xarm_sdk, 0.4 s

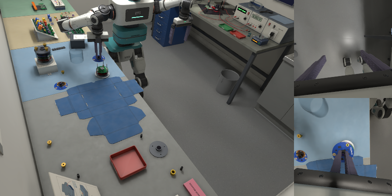R 360 -402 147, -1 0 -100, 28 96 0, 12. L 490 155 234, 0 0 -100, 0 -100 0, 128. Base. Camera 1548 -826 948, -59 44 -68, 50 86 11
right.set_servo_cartesian([359.8, -402.2, 147.2, -179.9, -0.4, 164.0])
right.set_gripper_position(82)
left.set_servo_cartesian([490.5, 155.2, 234.3, -180.0, 0.0, 0.1])
left.set_gripper_position(850)
base.move(0.0, 0.0, 0.0)

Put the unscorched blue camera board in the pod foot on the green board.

right.set_servo_cartesian([380.3, -388.1, 130.1, -180.0, 0.1, 164.0])
right.set_gripper_position(0)
left.set_servo_cartesian([490.6, 155.3, 234.6, -180.0, 0.0, 0.1])
